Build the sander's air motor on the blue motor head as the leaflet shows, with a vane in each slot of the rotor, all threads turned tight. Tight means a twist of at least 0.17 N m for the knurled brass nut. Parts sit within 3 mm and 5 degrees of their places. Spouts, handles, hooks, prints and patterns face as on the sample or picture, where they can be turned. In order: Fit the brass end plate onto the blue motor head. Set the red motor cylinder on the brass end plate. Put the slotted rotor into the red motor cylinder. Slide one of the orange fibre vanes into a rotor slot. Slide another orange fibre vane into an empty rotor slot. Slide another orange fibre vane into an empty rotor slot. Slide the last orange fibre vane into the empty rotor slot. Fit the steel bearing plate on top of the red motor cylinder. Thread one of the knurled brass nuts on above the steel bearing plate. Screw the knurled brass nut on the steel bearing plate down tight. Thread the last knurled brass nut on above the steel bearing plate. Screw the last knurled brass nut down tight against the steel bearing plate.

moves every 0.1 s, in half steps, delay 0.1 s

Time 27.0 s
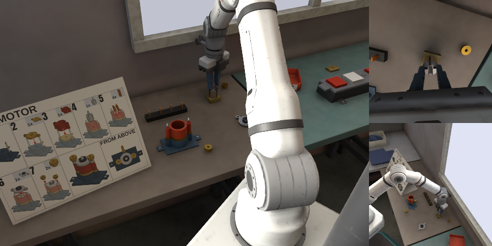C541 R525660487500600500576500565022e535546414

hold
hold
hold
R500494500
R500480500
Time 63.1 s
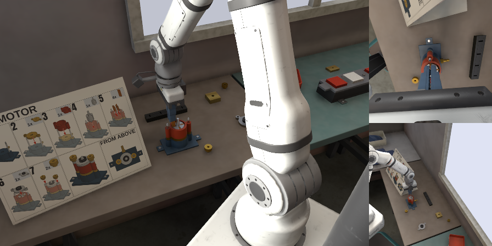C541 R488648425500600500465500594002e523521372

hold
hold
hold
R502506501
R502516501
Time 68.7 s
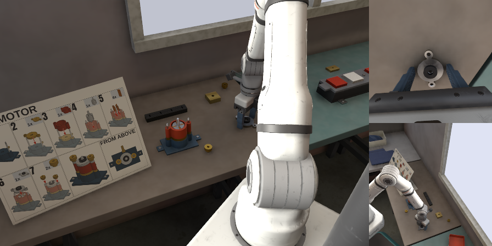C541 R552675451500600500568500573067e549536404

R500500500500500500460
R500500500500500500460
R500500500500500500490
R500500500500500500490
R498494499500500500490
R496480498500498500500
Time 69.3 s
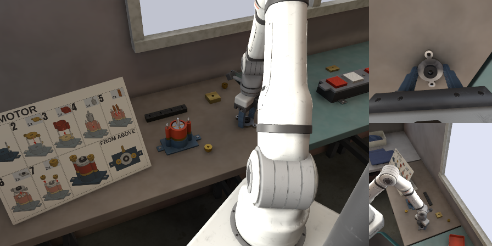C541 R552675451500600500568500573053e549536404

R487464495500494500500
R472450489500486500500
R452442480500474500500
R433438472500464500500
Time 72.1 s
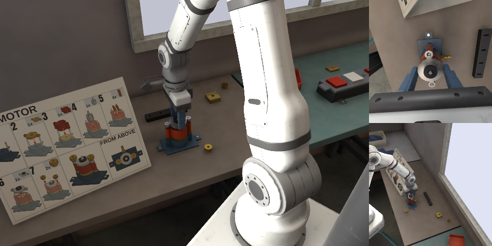C541 R493653426500600500464500593053e523522375

R500508500
hold
hold
hold
R500500500500502500514
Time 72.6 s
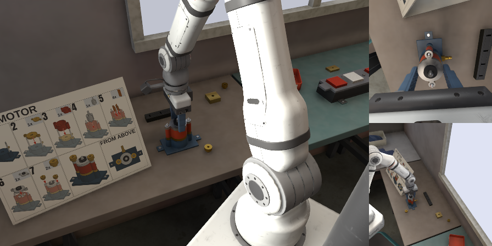C541 R493655427500600500464500593053e522523377

hold
R500500500500500500500
hold
hold
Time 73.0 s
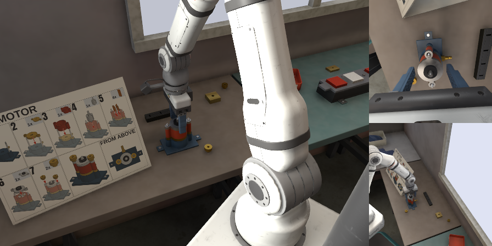C541 R493655427500600500465500594067e522523377

hold
R502486501
R503470499500498500500
R512456495500490500500
R524454490500478500500
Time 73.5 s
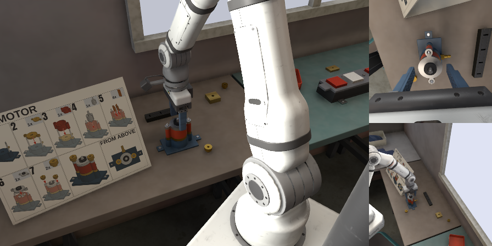C541 R493651426500600500463500593067e523522375

R541458484500458500500
R555468478500442500500
R565482474500436500500
R561496476500438500500
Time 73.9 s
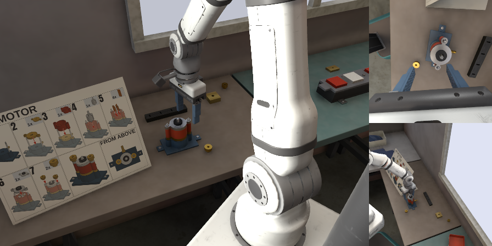C541 R502643423500600500436500577067e530518366

R552514480500446500500
R544530483500456500500
R535550487501466498500
R526568489501474498500
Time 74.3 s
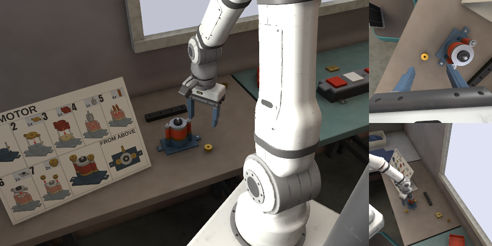C541 R513647419499600500413499550067e535516363

R517582493498480499500
R514586496500488500500
R508572498500494500500
R503548499
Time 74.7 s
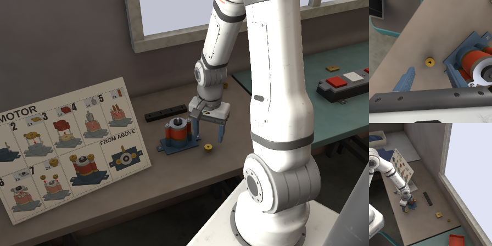C541 R516663418500600500408500538067e531521376

R500522500
hold
hold
hold
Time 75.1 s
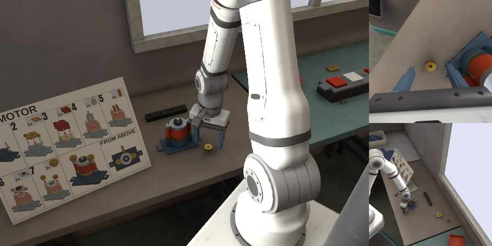C541 R516668418500600500408500538067e529524382

R498512499500500500470
R498522499
R500526500
R500522500
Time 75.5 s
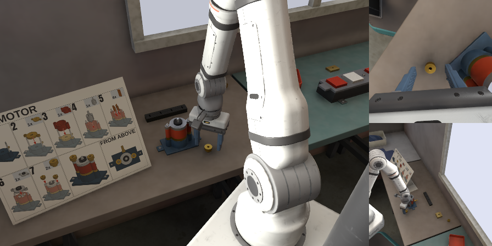C541 R516671418500600500407500538056e528525384

R501512498
hold
hold
R500500500500500500463
hold
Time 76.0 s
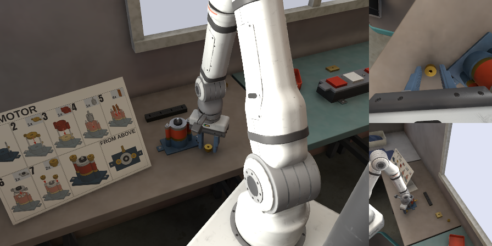C541 R516673417500600500408500538037e527527387

hold
hold
hold
hold
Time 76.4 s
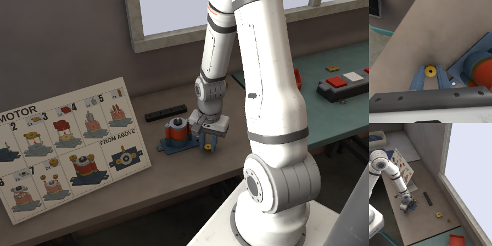C541 R516673417500600500408500538024e527527387

R500496500
R500484500
R500468500
R495444502500496500500
R487424502500490500500
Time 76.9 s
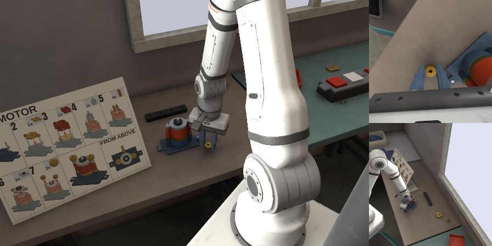C541 R516670417500600500408500538023e528525384

R477418504500484500500
R469424506500478500500
R458432509500470500500
R447440510500462500500
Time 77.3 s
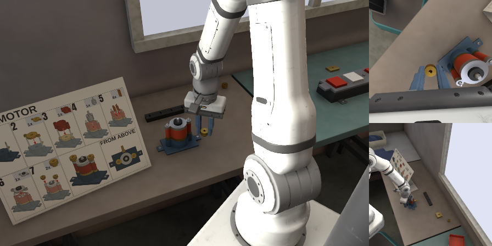C541 R512655418500600500404500528023e532519370

R430446512500450500500
R416454516500442500500
R415468517500440500500
R423484515499446502500
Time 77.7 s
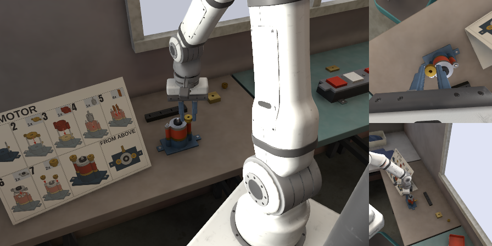C541 R498643421500600500400500495023e530517364

R443502512499458502500
R461516508499472502500
R477526504500484500500
R490528501
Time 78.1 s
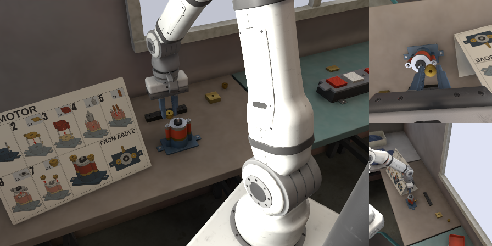C541 R486643423500600500407500464023e524519368

R497520501500498500500
hold
R500500500
hold
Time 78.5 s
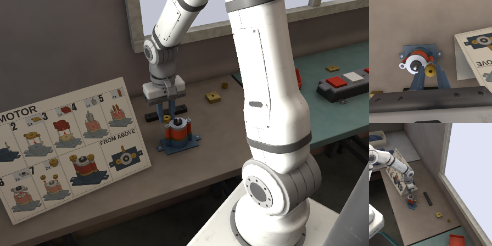C541 R485647423500600500408500461023e522521371

hold
R500504500
R500512500
R500516500
R500514500
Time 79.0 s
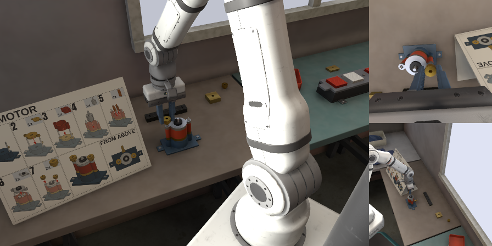C541 R485648423500600500408500461023e521521372

R500508500502500501500
R500504500
hold
hold
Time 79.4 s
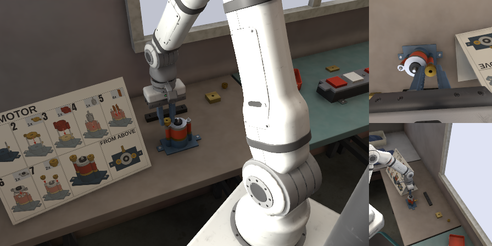C541 R485649423500600500408500461023e521521372

R500504500500546500500
R500504500500592500500
R500504500500618500500
R500504500500620500500
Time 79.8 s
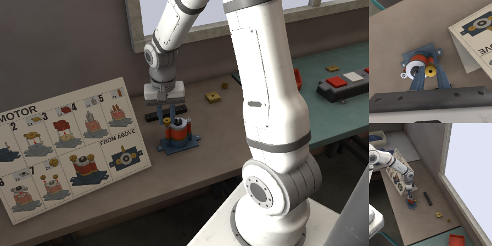C541 R485649423500600500400500501023e521521372

R500504500500620500500
R500504500500618500500
R500504500500620500500
R500504500500620500500
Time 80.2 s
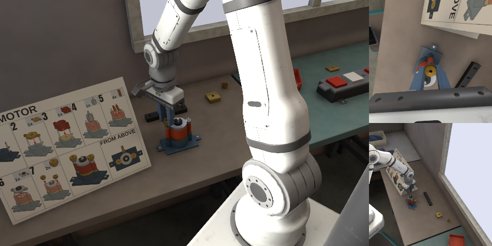C541 R484649423500600500433500575023e521521373

R500502500500620500500
R500502500500620500500
R500502500502620501500
R500502500502620501500
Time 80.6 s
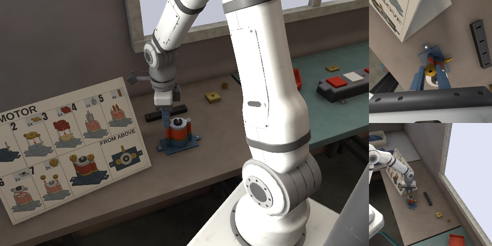C541 R484649423500600500511500599023e521522373

R500502500500620500500
R501502498500620500500
R501502498500620500500
R501502498500620500500
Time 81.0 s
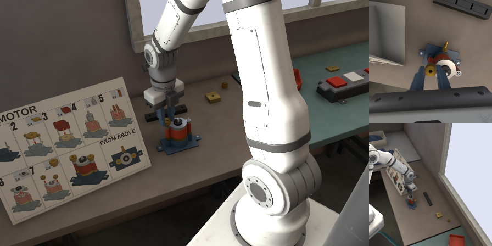C541 R485649423500600500582500558023e521521373

R501502498500620500500
R501502498499618502500
R501502498499618502500
R501502498500620500500
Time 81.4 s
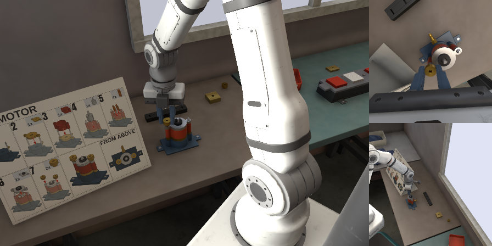C541 R485649424500600500598500479023e521521373

R501500498500620500500
R501500498500620500500
R498500499500620500500
R498500499500612500500
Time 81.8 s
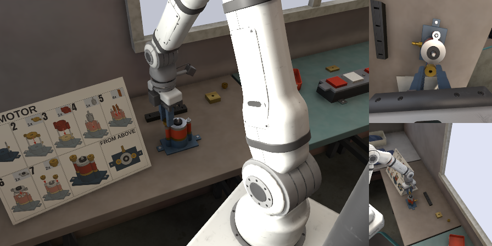C541 R485649423500600500549500413023e521521373

R498500499499572502500
hold
R500500500500504500500
hold
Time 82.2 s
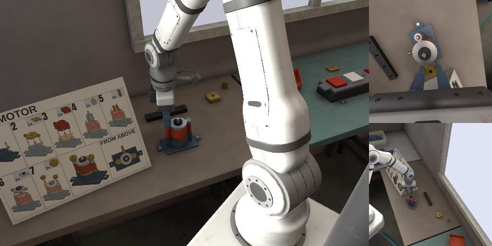C541 R485649423500600500509500400023e521522373

hold
R498500499500494500510
R498500499500482500508
R498500499500446500500
R498500499500408500500
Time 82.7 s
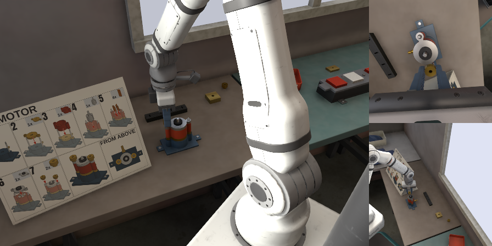C541 R485649423500600500517500402023e521522373

R500500500500386500500
R502500501500382500500
R500500500500384500500
R500500500500384500500
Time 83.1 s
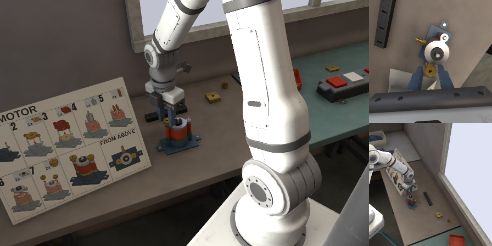C541 R485650423500600500582500443031e521522373

R500500500500382500500
R500500500500382500500
R501498498500384500500
R501498498500384500500
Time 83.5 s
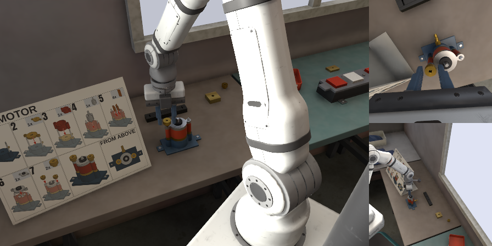C541 R484650423500600500598500522031e521522373

R500500500500382500500
R500500500500382500500
R500500500500384500500
R500498500501384498500
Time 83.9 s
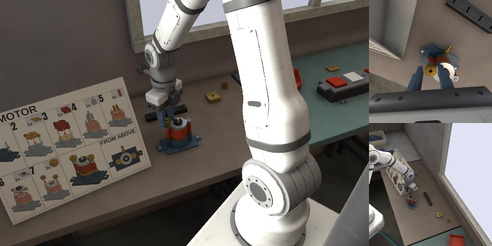C541 R485650423499600500550500587031e521521373

R500500500501382498500
R500500500500382500500
R500500500500382500500
R500500500500384500500
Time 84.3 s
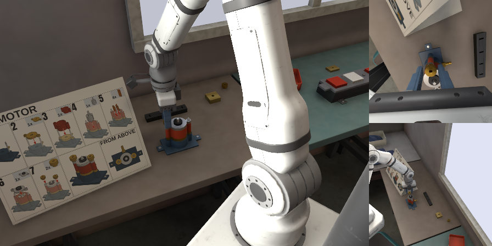C541 R485649423500600500470500595031e521521373

R500500500500384500500
R500500500500384500500
R502498501500382500500
R500498500500382500500
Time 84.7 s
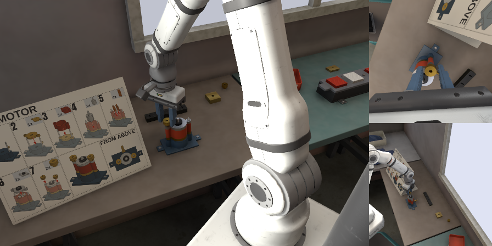C541 R485650423500600500410500543031e521522373

R500500500500382500500
R500500500500390500500
R500500500500430500500
R500500500500472500500
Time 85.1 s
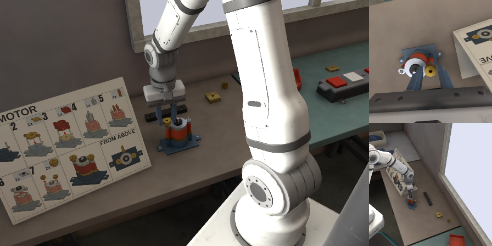C541 R485649423500600500406500466031e521522373

R500500500
hold
R500498500500502500469
R500498500500506500500
R500500500500518500500
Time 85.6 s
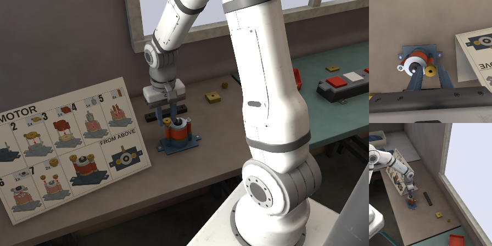C541 R485649423500600500408500461031e521522373

R500500500500554500500
R500500500500592500500
R500500500500612500500
R500500500500616500500
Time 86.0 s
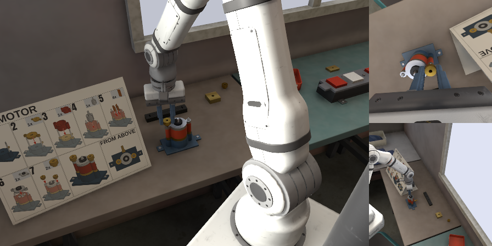C541 R485649423500600500400500496023e521521373

R500500500500618500500
R500500500500618500500
R500500500500618500500
R500500500500618500500
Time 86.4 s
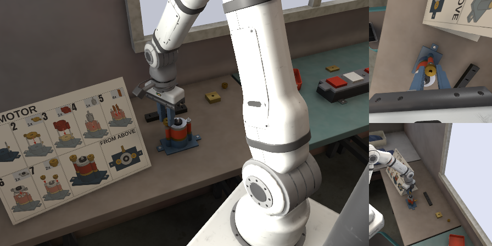C541 R485649423500600500429500571023e521521373

R500500500500616500500
R500500500500616500500
R500500500500618500500
R501500498500618500500
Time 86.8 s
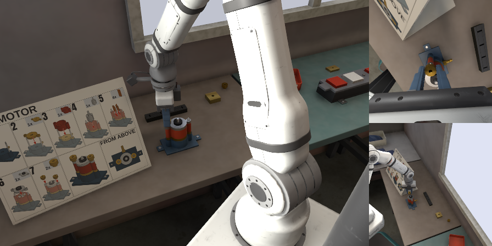C541 R485649423500600500504500600023e521521373

R501500498500616500500
R501500498500616500500
R501500498500618500500
R501500498500618500500
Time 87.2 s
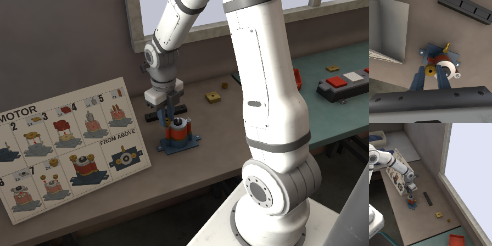C541 R485649423500600500577500564023e521521372

R501500498498618499500
R501500498498616499500
R501500498500616500500
R501500498500618500500
